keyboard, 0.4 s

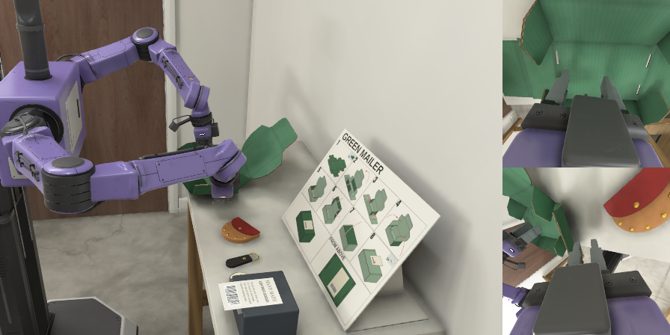R -52 642 1082, -10 80 59, 13 60 -79, 19. L -96 679 1372, 19 98 1, 3 0 -100, 61. Base. Camera 1606, 3 46 89, 100 -6 0

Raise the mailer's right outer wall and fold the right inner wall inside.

R> a3 f30 w23 i14 j2 x5 L> a2 r32 w7 e16 j2
